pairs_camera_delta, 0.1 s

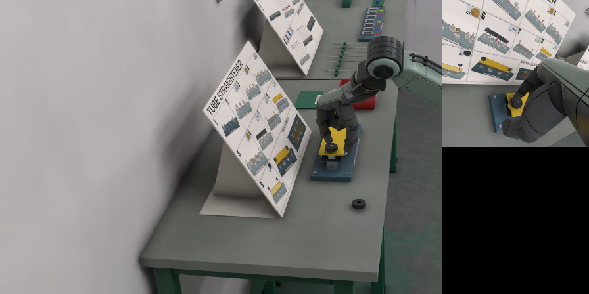R 268 -13 1682, 11 87 47, -59 -32 74, 25, tips 20 25 148, 20 87 150, 8 52 89, -13 49 79. Base. Camera 1749, -11 -88 -46

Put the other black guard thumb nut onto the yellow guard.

position x=+6 y=+15 z=-15 rotation rx=-1.3 ry=-6.7 rz=-3.2 grip=+1 thumb thumb_x=+0 thumb_y=+0 thumb_z=+0 index index_x=+0 index_y=-1 index_z=+0 middle middle_x=+0 middle_y=+0 middle_z=+0 ring ring_x=+0 ring_y=+0 ring_z=-1 | base forward=+0 left=+0 turn_left=+0.0
